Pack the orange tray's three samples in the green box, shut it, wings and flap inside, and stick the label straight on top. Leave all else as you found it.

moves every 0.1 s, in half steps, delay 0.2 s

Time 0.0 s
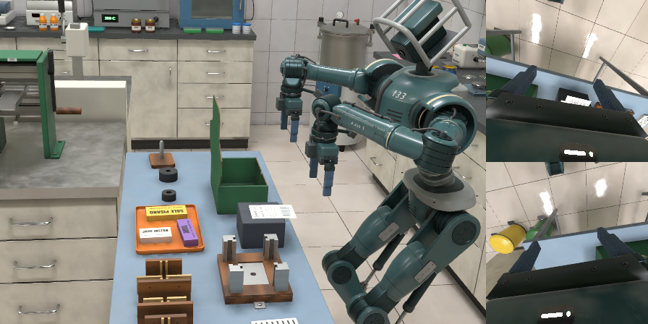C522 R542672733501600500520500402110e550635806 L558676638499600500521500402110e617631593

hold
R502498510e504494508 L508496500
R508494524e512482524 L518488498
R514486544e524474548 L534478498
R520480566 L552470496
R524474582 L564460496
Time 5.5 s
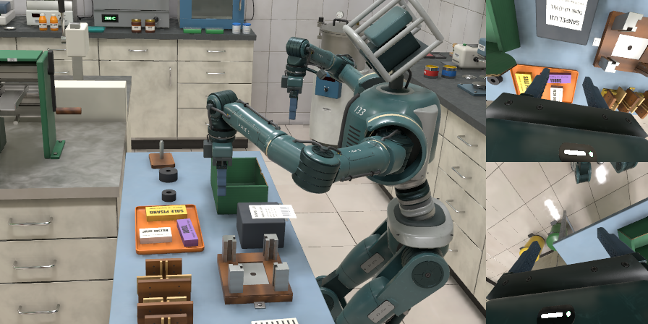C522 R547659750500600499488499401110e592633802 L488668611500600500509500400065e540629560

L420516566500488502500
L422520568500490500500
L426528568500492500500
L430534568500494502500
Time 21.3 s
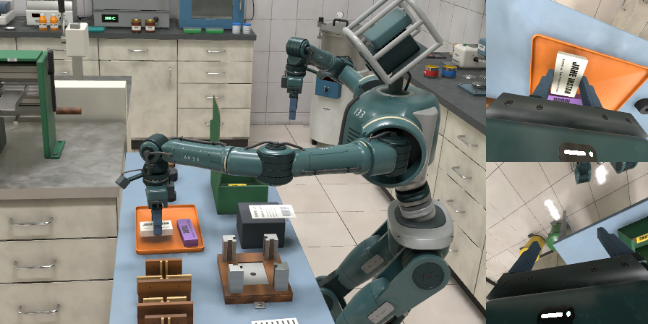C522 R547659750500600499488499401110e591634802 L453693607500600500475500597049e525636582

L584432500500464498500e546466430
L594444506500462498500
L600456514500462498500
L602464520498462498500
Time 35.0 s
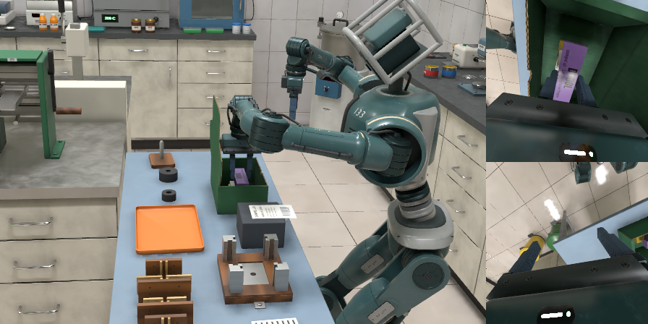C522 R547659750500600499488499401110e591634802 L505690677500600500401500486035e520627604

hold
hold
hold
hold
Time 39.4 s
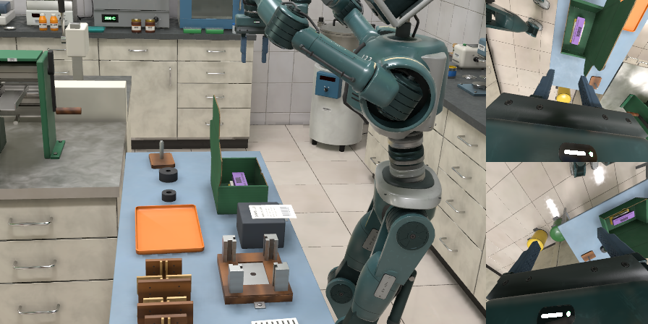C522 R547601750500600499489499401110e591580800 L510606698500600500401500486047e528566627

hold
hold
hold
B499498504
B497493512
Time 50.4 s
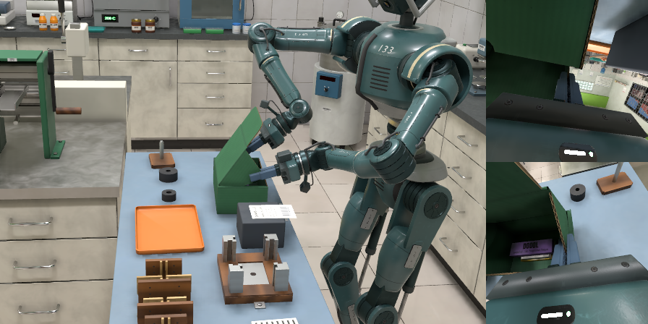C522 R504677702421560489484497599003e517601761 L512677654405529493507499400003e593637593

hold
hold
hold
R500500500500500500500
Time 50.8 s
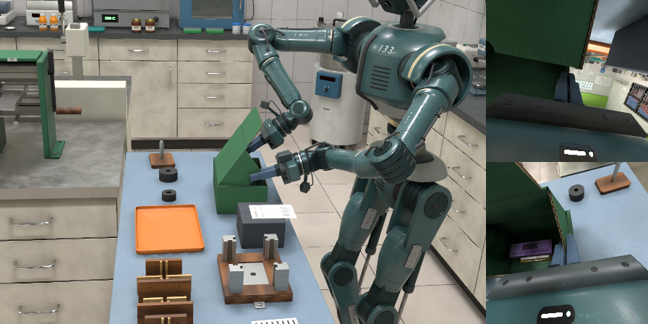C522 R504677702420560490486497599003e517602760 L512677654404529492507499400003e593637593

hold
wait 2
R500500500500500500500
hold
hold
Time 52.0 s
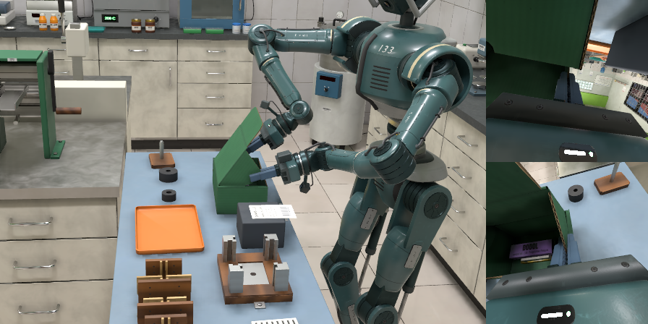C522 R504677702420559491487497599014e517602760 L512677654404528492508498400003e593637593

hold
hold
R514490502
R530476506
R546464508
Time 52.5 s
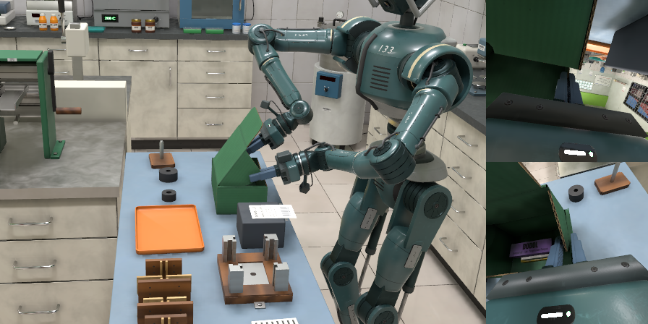C522 R505676702420559491487497599016e517602760 L512677654404528492508498400003e593637593

R552458508502500498500e502482486
R546462502512492494500
R534468496522484490500
R526468492526480488500
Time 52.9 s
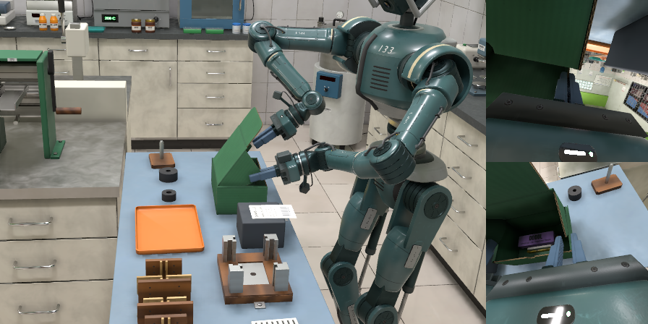C522 R516668703421561491484494599016e517598759 L512677654404528492508498400003e593637593

R524462486528478486500
R524452478528476486500 L496506492
R520442470526476486540
R512434466524476486540
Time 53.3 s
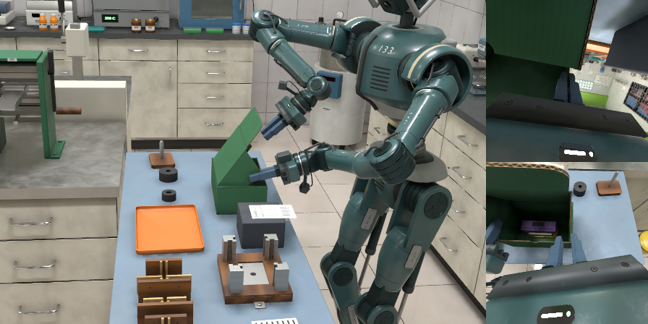C522 R522659700429570492467477592016e519587757 L512677654404528492508498400003e593637593

R506428464524476486540
R500432466522476486540
R492438468522476486534
R486448474520474486500e514464510
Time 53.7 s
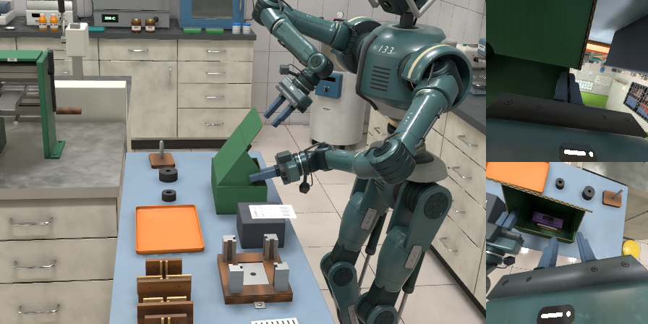C522 R524645693439579493448467579045e522575758 L512677654404528492508498400003e593637593

R482456478520472486500
R476462478520470486500
R472470478520470486500
R468478480518472486500
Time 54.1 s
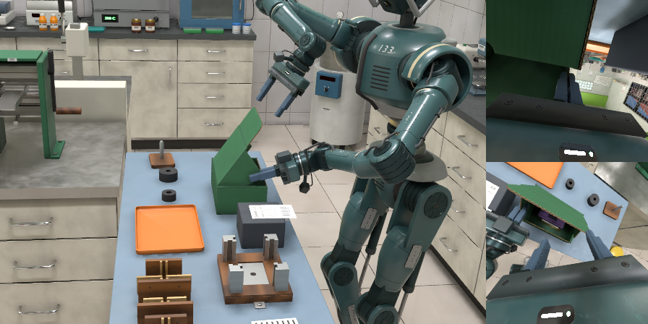C522 R521634688450586494430463561070e524570760 L512677654404528492508498400003e593637593

R466482480516472486500
R464488478516470486500
R462494476516468486500
R460500476514468486500
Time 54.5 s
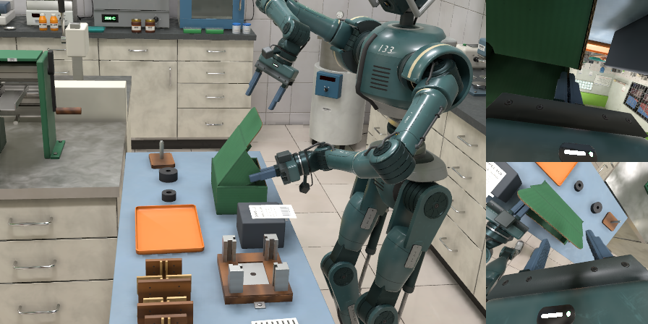C522 R514630683461592495415466539070e524570759 L512677654404528492508498400003e593637593

R460504474512468484500
R462510474512468484500
R464516474512468486500
R468520476510468486500
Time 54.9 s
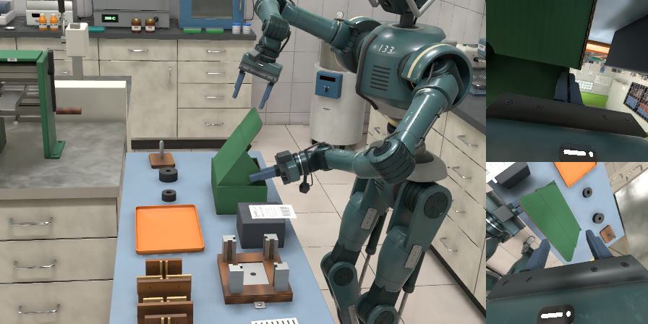C522 R506630678473596497405474515070e522575754 L512677654404528492508498400003e593637593

R474522478508468486500
R480522482506472488500
R486518486506480490500
R492510492
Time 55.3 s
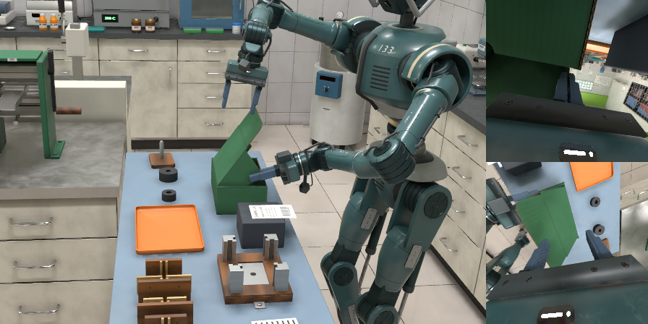C522 R500635673484599498402484491070e521580748 L512677654404528492508498400003e593637593

R496504498500496500500
hold
R498500500500500500500
hold
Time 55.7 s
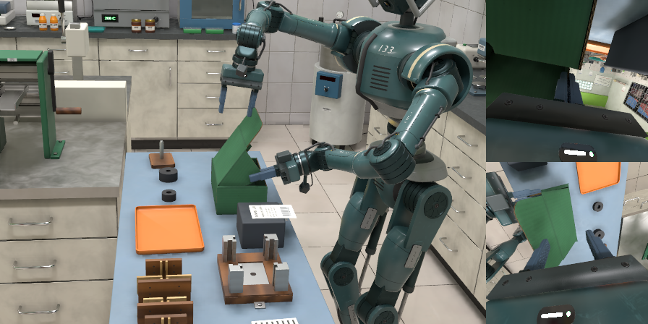C522 R499636672486599498402486486070e521581747 L512677654404528492508498400003e593637593

R500500500
R502502500
R512508502500502500500
R526516502
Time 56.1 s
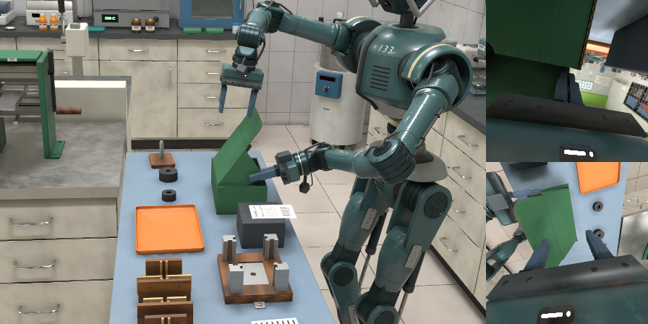C522 R499636672487599498402486486070e521581747 L512677654404528492508498400003e593637593

R536522502500502502500
R542528502
R542532504498502502500
R540538504498500502500
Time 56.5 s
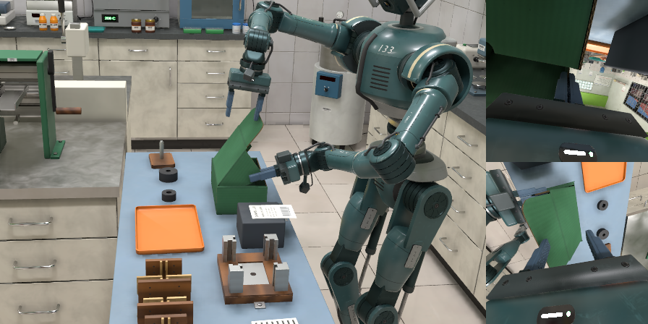C522 R506640673485599499402485488069e520582748 L512677654404528492508498400003e593637593

R530544502500500502500
R518550502
R506556500502500496500
R496556500502498492491
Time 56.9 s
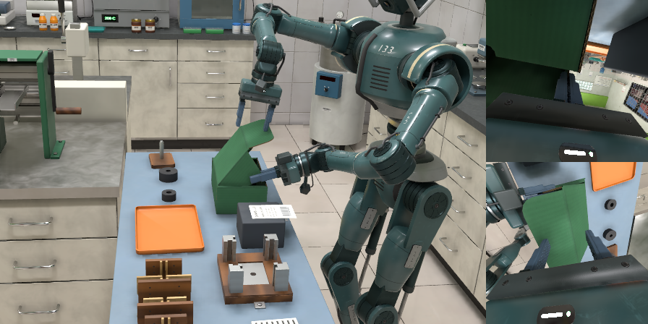C522 R511649673483598498402482489069e520585749 L512678654405529492508498400003e593637593

R488554500502498486500
R478548500502500482478
R476538500502502480500
R478538500504500480500
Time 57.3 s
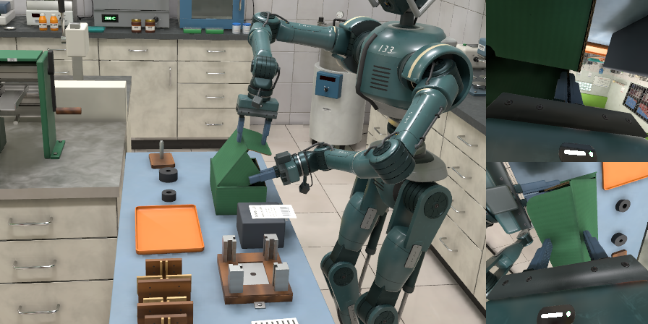C522 R509658673491600498401491488053e519591747 L512678653405530491509498400003e592637593

R482538500504500484500
R484532502502500488500
R490526504502500492500
R494520504
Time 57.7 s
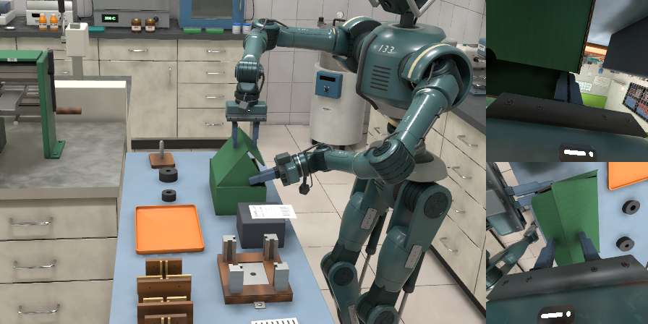C522 R506661672502600500401502488045e518596745 L512679653405530490509498400003e592637593

hold
hold
L498496500500500502514
hold
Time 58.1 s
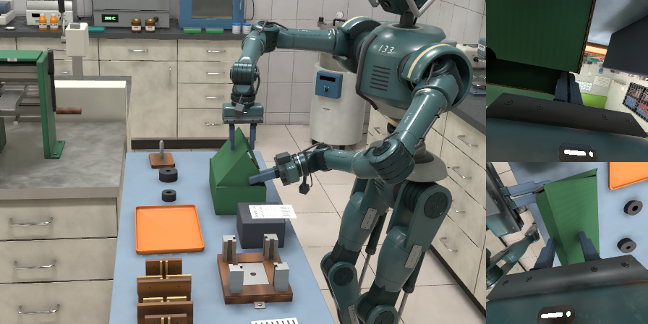C522 R505662672503600500401503488045e518596745 L512678653405530490509497400003e592637593

hold
hold
L502504506
L514500506
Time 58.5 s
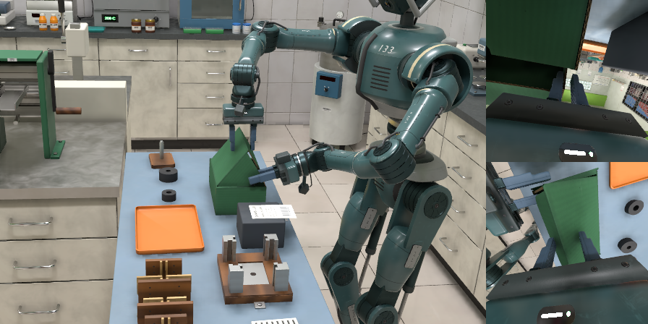C522 R505663673503600500401503488045e518597745 L511678652405529490510497400016e593637593

L528496506500500498500
L542492508
R498510500500500500491 L552492508
L548496502e516500490
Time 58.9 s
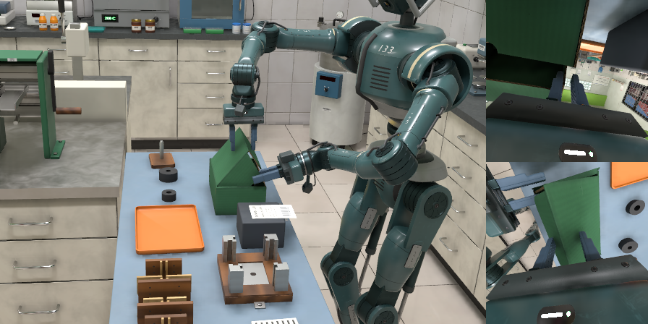C522 R505663673504600500401504488046e518597745 L516676653405529490510497400017e595638592

R498508500 L532496498
L514498484
R498506500500500500490 L502500466
R498506500500500500490 L496500442496500500500
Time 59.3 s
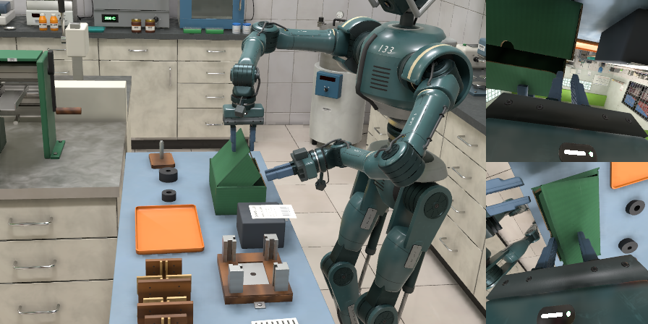C522 R505663673504600500401504488040e518597745 L524675652405529490510497401017e598637589

R502504500500500500506 L496496430492502500500
L500498454494502498500
L500500486
Le494494500
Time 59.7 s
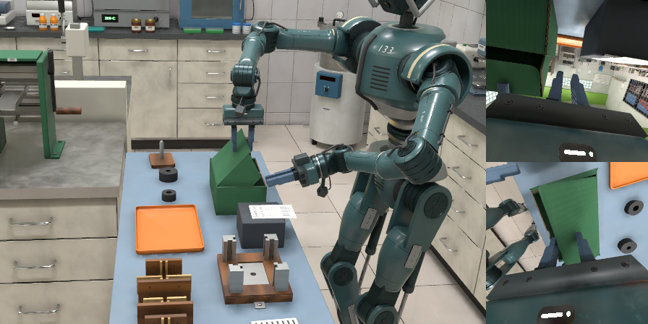C522 R506663673503600500401503488041e518597745 L523674640405530490509493401017e606631583

hold
hold
R500500500 L500500500
hold
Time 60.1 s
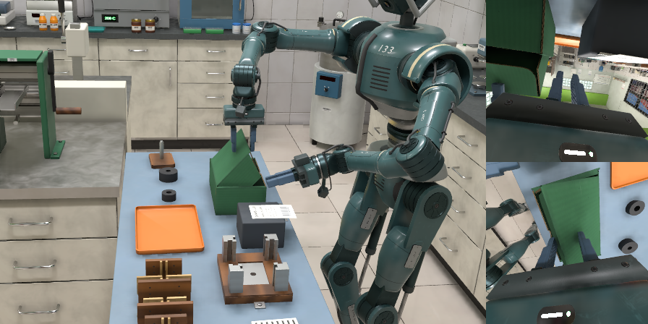C522 R506663673503600500401503488041e518597745 L523674641405530490509493401017e605631583

hold
hold
hold
R502510500498498508500 L502494490486504498500
R504520500498498518500 L504488482472508496534
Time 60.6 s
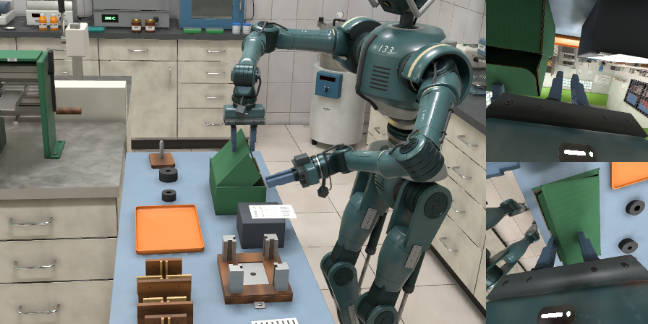C522 R506663673503600500401503488041e518597745 L523674641405530490509493401017e605631583

R510530502496498528500 L504488484466512494500
R516534502496498534500 L506492488466512492500
R520538504496500534500 L508494488464512492500e498472492
R522538504496500526500 L510494488464512492500e500474492
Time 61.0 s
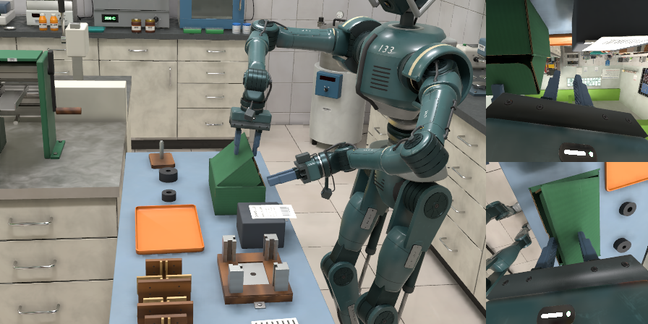C522 R508668673484599498402484487042e518595747 L524672637405531490500471404036e607626580

R524536504498498504500 L512496486464510492500e506478490
R524532504502498478503 L516498484466510492500e512482490
R522530504506500464500 L520498478464512492500e520476486
R520528504506500462500 L524500474464514490500e526474486
